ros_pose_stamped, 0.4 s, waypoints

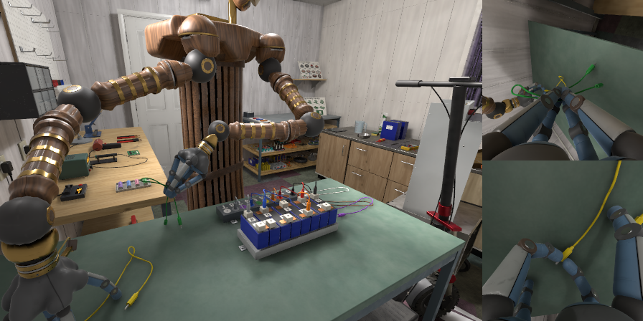R 363 -880 12, 0 0 -100, 99 14 0, 6, tips 0 -13 163, 117 -1 176, 1 13 163, -116 0 177. L 199 -497 154, -10 -75 -66, -63 56 -54, 0, tips 0 7 182, 10 -3 184, -1 -13 183, -10 -2 184. Base. Camera 876 -892 529, -62 71 -33, 75 66 1
right_pose: {position: {x: 0.3627, y: -0.8796, z: 0.0121}, orientation: {x: 0.654, y: 0.756, z: -0.001, w: 0.001}}
right_gripper: {position: 0.0059}
right_thumb: {thumb_x: 0.0000, thumb_y: -0.0125, thumb_z: 0.1631}
right_index: {index_x: 0.1167, index_y: -0.0006, index_z: 0.1763}
right_middle: {middle_x: 0.0007, middle_y: 0.0129, middle_z: 0.1628}
right_ring: {ring_x: -0.1158, ring_y: -0.0002, ring_z: 0.1767}
left_pose: {position: {x: 0.1993, y: -0.4973, z: 0.1544}, orientation: {x: 0.290, y: -0.863, z: 0.372, w: 0.180}}
left_gripper: {position: 0.0000}
left_thumb: {thumb_x: 0.0000, thumb_y: 0.0069, thumb_z: 0.1823}
left_index: {index_x: 0.0097, index_y: -0.0026, index_z: 0.1836}
left_middle: {middle_x: -0.0013, middle_y: -0.0127, middle_z: 0.1830}
left_ring: {ring_x: -0.0099, ring_y: -0.0021, ring_z: 0.1837}
base: {forward: 0.0000, left: 0.0000, turn_left: 0.000}

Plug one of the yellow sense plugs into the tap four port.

right_pose: {position: {x: 0.3626, y: -0.8793, z: 0.0075}, orientation: {x: 0.654, y: 0.756, z: 0.000, w: -0.004}}
right_gripper: {position: 0.0000}
right_thumb: {thumb_x: 0.0000, thumb_y: -0.0029, thumb_z: 0.1552}
right_index: {index_x: 0.1155, index_y: -0.0005, index_z: 0.1770}
right_middle: {middle_x: -0.0004, middle_y: -0.0028, middle_z: 0.1506}
right_ring: {ring_x: -0.1152, ring_y: -0.0001, ring_z: 0.1768}
left_pose: {position: {x: 0.1835, y: -0.5247, z: 0.1244}, orientation: {x: 0.289, y: -0.864, z: 0.369, w: 0.181}}
left_thumb: {thumb_x: 0.0000, thumb_y: -0.0170, thumb_z: 0.1687}
left_index: {index_x: -0.0239, index_y: 0.0001, index_z: 0.1629}
left_middle: {middle_x: -0.0001, middle_y: 0.0202, middle_z: 0.1609}
left_ring: {ring_x: 0.0236, ring_y: -0.0005, ring_z: 0.1637}
base: {forward: 0.0002, left: 0.0001, turn_left: 0.000}
